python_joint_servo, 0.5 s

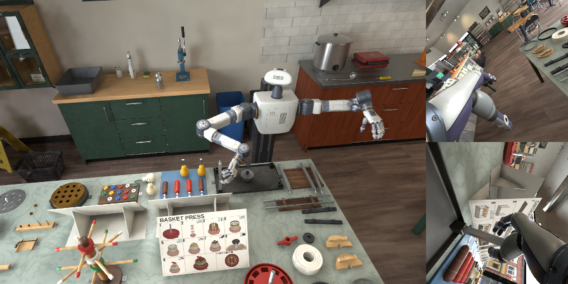R joints 82 68 -91 119 18 -95 28, 539 -454 132, 3 -87 -50, 100 4 0, 36, tips 15 21 124, 24 72 125, 7 72 125, -10 40 66, -21 39 59. L joints 100 82 -60 112 77 -83 33, 500 420 351, 26 2 -97, -96 -8 -26, 96, tips 15 12 123, 21 -106 124, 4 -106 125, -13 -107 122, -28 -104 102. Torso joints 618. Base. Camera 1623 -580 1274, -78 6 -62, 10 99 -3
right.servo_j([1.432, 1.184, -1.589, 2.074, 0.307, -1.664, 0.483])
right.gripper.move(0.036)
right.move_thumb(0.015, 0.021, 0.124)
right.move_index(0.024, 0.072, 0.125)
right.move_middle(0.007, 0.072, 0.125)
right.move_ring(-0.010, 0.040, 0.066)
right.move_little(-0.021, 0.039, 0.059)
left.servo_j([1.754, 1.433, -1.056, 1.957, 1.348, -1.451, 0.571])
left.gripper.move(0.096)
left.move_thumb(0.015, 0.012, 0.123)
left.move_index(0.021, -0.106, 0.124)
left.move_middle(0.004, -0.106, 0.125)
left.move_ring(-0.013, -0.107, 0.122)
left.move_little(-0.028, -0.104, 0.102)
torso.move(0.618)
base.move(0.000, 0.000, 0.000)

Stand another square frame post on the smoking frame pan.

right.servo_j([1.461, 1.124, -1.515, 2.163, 0.459, -1.707, 0.427])
left.servo_j([1.754, 1.433, -1.055, 1.958, 1.348, -1.452, 0.572])
